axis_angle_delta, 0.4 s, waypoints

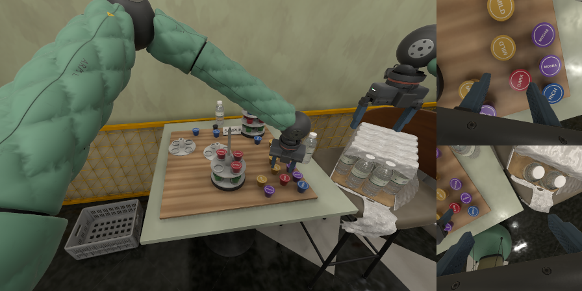R 669 -400 301, 0 0 -100, 0 -100 0, 110. L 676 -167 96, 18 -4 -98, -24 -97 0, 54. Base. Camera 149 6 566, 80 12 -59, 14 -99 -1

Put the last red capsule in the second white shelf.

right position: 0.0 0.0 0.0; rotation: -0.79 -0.62 0.00 0.1
left position: -0.5 -2.2 -1.8; rotation: -0.25 -0.81 0.53 3.8
base: 0.0 0.0 0.0
